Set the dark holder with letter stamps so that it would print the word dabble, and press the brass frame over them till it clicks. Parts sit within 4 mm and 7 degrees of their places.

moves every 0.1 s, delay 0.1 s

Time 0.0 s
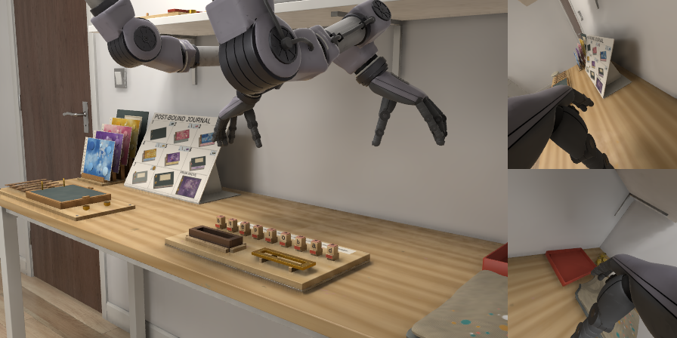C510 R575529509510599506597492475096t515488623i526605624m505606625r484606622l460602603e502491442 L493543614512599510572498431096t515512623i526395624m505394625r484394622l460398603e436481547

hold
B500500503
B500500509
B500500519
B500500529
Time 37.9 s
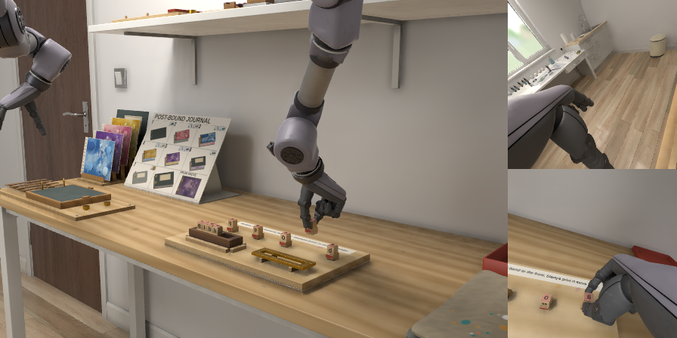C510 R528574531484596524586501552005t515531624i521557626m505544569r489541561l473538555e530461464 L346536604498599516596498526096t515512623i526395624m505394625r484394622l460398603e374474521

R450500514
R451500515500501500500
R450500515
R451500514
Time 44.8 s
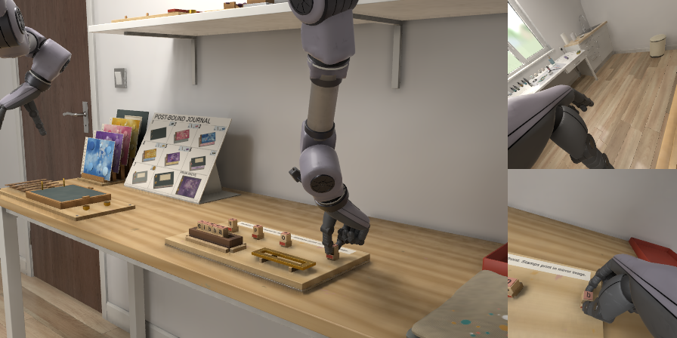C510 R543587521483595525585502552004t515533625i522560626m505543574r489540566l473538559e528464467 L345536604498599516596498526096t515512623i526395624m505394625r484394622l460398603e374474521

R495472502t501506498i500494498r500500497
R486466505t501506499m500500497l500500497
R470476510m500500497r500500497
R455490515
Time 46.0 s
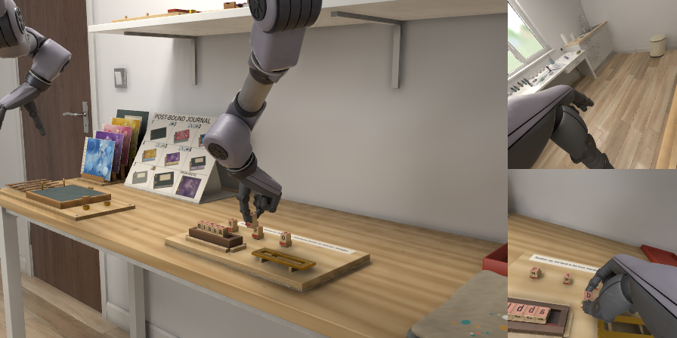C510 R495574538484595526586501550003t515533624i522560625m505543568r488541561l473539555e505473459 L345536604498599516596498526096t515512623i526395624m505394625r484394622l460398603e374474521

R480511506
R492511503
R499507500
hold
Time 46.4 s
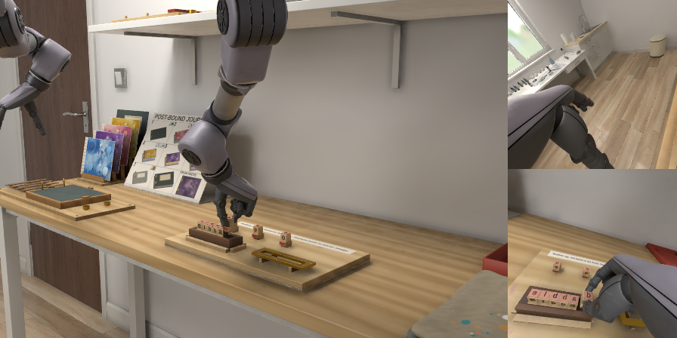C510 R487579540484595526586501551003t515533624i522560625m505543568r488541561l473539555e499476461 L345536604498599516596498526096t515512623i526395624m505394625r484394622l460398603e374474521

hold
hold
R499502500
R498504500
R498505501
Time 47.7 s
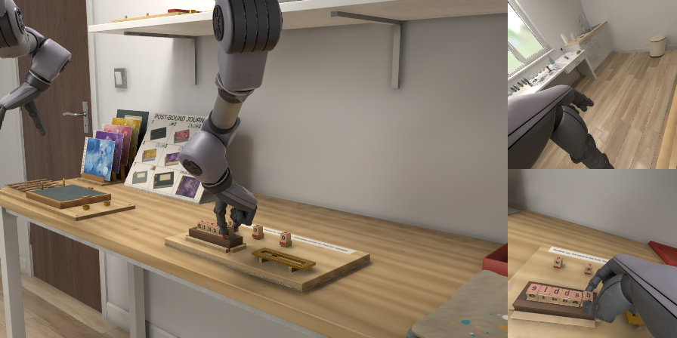C510 R487583541483595526586501551003t515533624i522560625m505543568r488541561l473539555e497478464 L345536604498599516596498526096t515512623i526395624m505394625r484394622l460398603e374474521

R499504500
hold
hold
hold
Rl500500499
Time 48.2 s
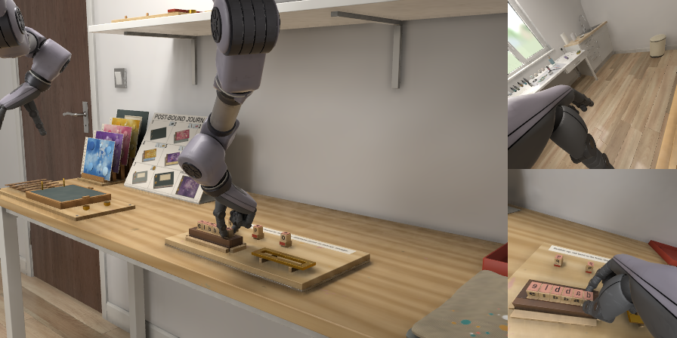C510 R487584541484595526586501550003t515533624i522560625m505543568r488541561l473539555e497478465 L345536604498599516596498526096t515512623i526395624m505394625r484394622l460398603e374474521

R500501500t501503499i500498499
Rt500499500i500501500l500500501
R500501500l500500501
hold
Rt500498500i500501500
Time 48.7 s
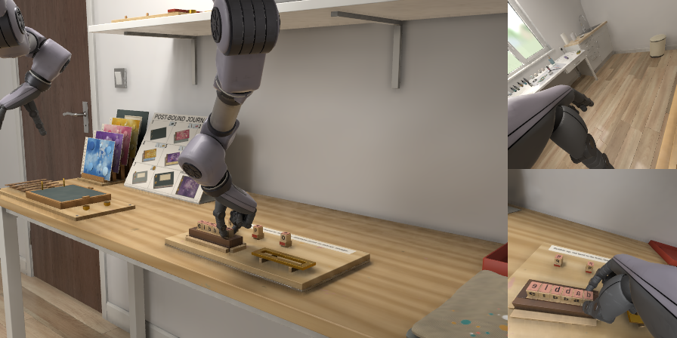C510 R487584541483595526586501550005t515533624i522561626m505543568r488541561l473539556e497478465 L345536604498599516596498526096t515512623i526395624m505394625r484394622l460398603e374474521

Rt500497500
Rt500492500i501505500m500500501r500500501
R500499500t500488500i501508500m500500503r500499503l500499502
R500493500t500483500i501511500m500500505r500499504l500499503
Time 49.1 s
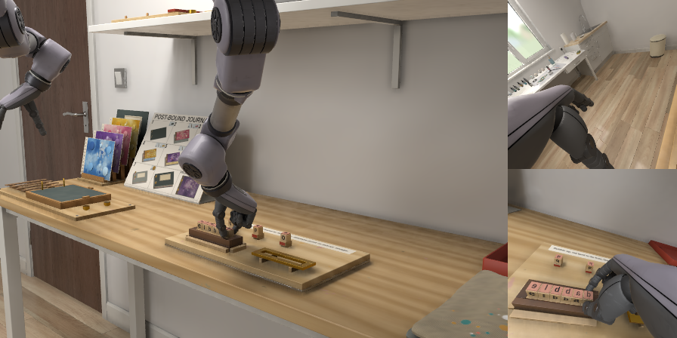C510 R487584541483595526586501551009t515530624i522564626m505543568r488541561l473539556e497478465 L345536604498599516596498526096t515512623i526395624m505394625r484394622l460398603e374474521

R502487498t500486500i501511500m500500505r500499504
R514485488499499500500t500490500i501511500l500500502
R527487476499497501500t500493500i501510500m500500502
R537492467500495501500
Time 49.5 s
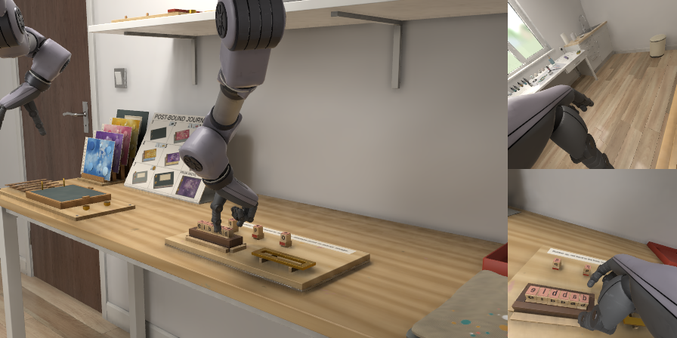C510 R490579538483595525586502551032t515513624i523578626m505543573r489540565l473538559e504473459 L345536604498599516596498526096t515512623i526395624m505394625r484394622l460398603e374474521

R539497464500494501500
R540500463500494500500
R540502464500495500500
R533510470500496501500
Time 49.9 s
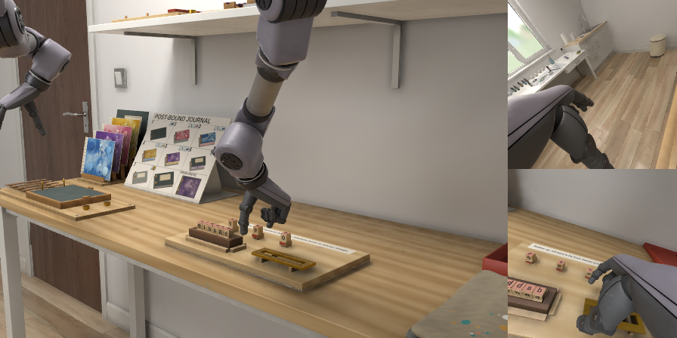C510 R507578522480595523581502559038t515510624i524583626m505543574r489540566l473538559e517463454 L345536604498599516596498526096t515512623i526395624m505394625r484394622l460398603e374474521

R525517477500497501500
R513517488500498500500
R505514495
R501508499
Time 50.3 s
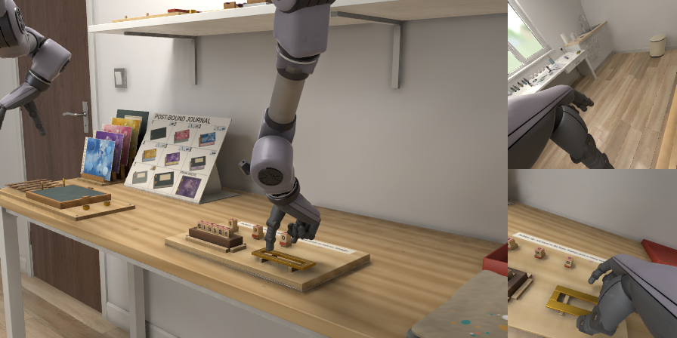C510 R516584514478595522578503562038t515510624i524583626m505543574r489540566l473538559e517464455 L345536604498599516596498526096t515512623i526395624m505394625r484394622l460398603e374474521

hold
hold
R500506500t500503500i500498500
R500512500t500507500i499495500
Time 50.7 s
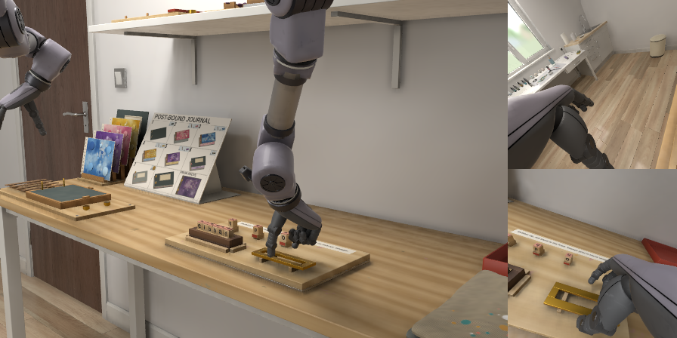C510 R517586514479595522578503562038t515510624i524583626m505543574r489540566l473538559e516465456 L345536604498599516596498526096t515512623i526395624m505394625r484394622l460398603e374474521

R499512501t500506500
R500509500i499495500
R500505500t500503500i499495500
R500502500i499495500
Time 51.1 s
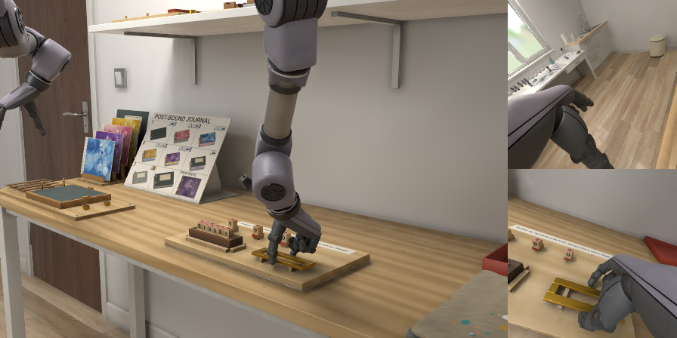C510 R517590514479595522578503562029t515516624i523577626m505543574r489540566l473538559e513468458 L345536604498599516596498526096t515512623i526395624m505394625r484394622l460398603e374474521

Rt500503500i499495500
Rt500504500i499495500
R500500500t500501500i500498500
Rt501506499i500494498m500500499r500500499
Rt501511498i499489497m500500497r500500497l500500497
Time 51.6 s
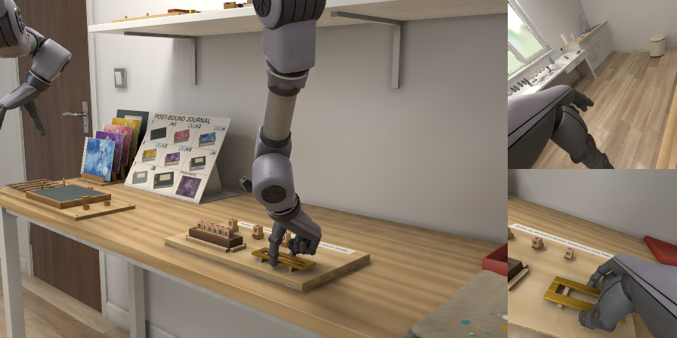C510 R516591514479595522578503562025t515518624i523572626m505543574r489540565l473538559e513469458 L345536604498599516596498526096t515512623i526395624m505394625r484394622l460398603e374474521

R500499500t501514497i499486496
R500495500t501514498i499487497m500500497r500500497
R501488500t502514498i499486497m500500497r500500497l500500498
R500477501m500500497l500500498
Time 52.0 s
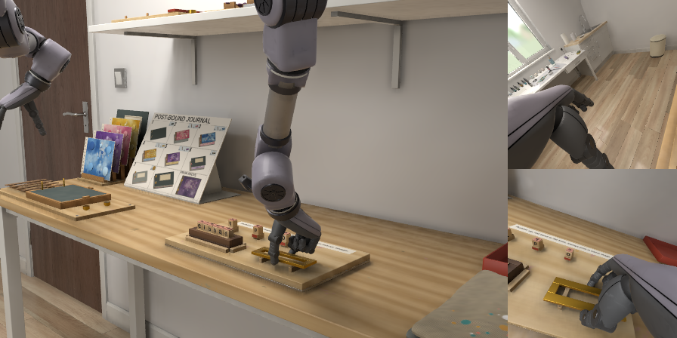C510 R516588514479595522579503562023t514519624i523571625m505543570r489540562l473538556e515467457 L345536604498599516596498526096t515512623i526395624m505394625r484394622l460398603e374474521

R497470504m500500497r500500497l500500498
R484474515500501500500
R471485528m500500497r500501497l500501498
R462495537
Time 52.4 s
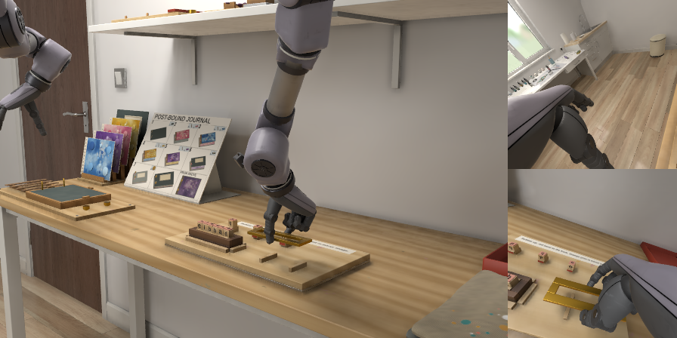C510 R510578520479595522579503561023t514519624i523571625m505543567r489540559l473538554e518463454 L345536604498599516596498526096t515512623i526395624m505394625r484394622l460398603e374474521

R462499537
R462500537m500501497r500501499l500501498
R462500536
R463500535
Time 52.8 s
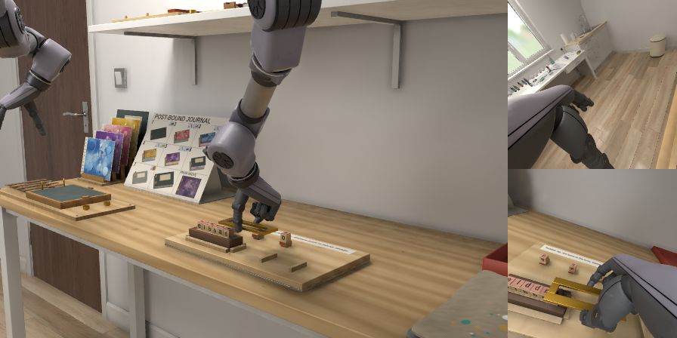C510 R494578536479595522579503561024t514519624i523571625m505544563r488542557l472539551e508472460 L345536604498599516596498526096t515512623i526395624m505394625r484394622l460398603e374474521

R466500532500501500500t504514498m500501499r500501499l500501499
R472500526
R478501521
R488503513
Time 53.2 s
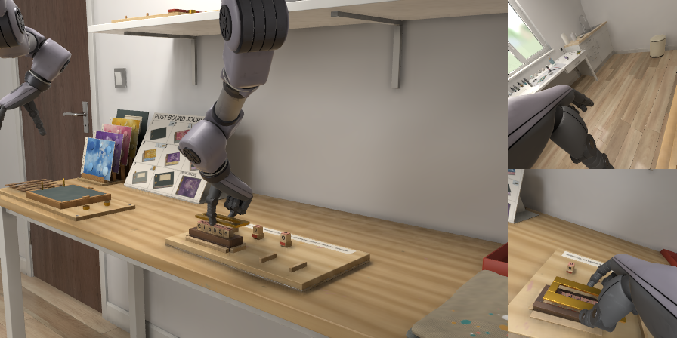C510 R481579548480595522580503560024t515519624i523571625m505545562r488543556l472540551e498478466 L345536604498599516596498526096t515512623i526395624m505394625r484394622l460398603e374474521

R494504506
R498503502
hold
hold
